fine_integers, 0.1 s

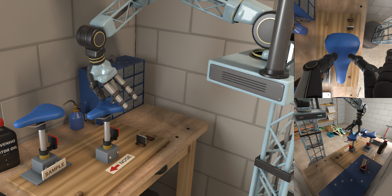R 506 444 310, 8 -29 -95, -96 -26 0, 31, tips 0 -28 176, 30 125 157, 0 26 178, -30 123 158. Camera -490 1113 801, 69 -62 -38, -66 -75 3
50642,44416,30994,23342,-17796,3590,3051,0,-2823,17597,3034,12496,15656,0,2558,17825,-3034,12332,15830

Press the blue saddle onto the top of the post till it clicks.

50659,44441,29970,23345,-17785,3590,3009,0,-2864,17610,3034,12504,15647,0,2500,17819,-3034,12551,15674
